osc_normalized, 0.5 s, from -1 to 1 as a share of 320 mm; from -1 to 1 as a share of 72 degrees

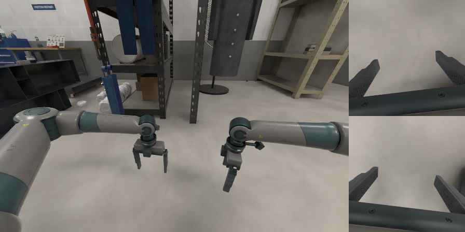R 546 -167 261, 0 0 -100, -99 17 0, 128. L 547 189 241, 0 0 -100, -1 -100 0, 128. Base. Head 9 29. Camera 143 14 779, 87 13 -48, 15 -99 0

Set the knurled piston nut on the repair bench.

[0.000, 0.000, 0.000, 0.000, 0.000, 0.000, -1.00, 0.000, 0.000, 0.000, 0.000, 0.000, 0.000, -0.99, 0.077, -0.513, -0.001, 0.000, 0.000]
